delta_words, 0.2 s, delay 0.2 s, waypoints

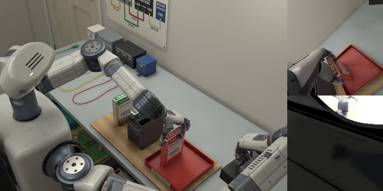R 307 744 610, 0 100 0, -65 0 76, 11, tips 15 32 124, 20 58 126, 4 58 125, -13 57 122, -28 54 109. L 116 847 823, 1 100 -2, -85 0 -52, 85, tips 14 2 125, 21 -75 125, 3 -119 119, -13 -116 117, -28 -99 105. Base. Camera 998, 1 62 78, 100 -1 0

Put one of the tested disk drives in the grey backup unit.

R up 1 tipaway 0 close 11t501517494i499487495m500497499r501499499l500500500 L left 3 up 29 away 4 open 11t500524489i500455490m501490490r501487490l500483488 B500501500
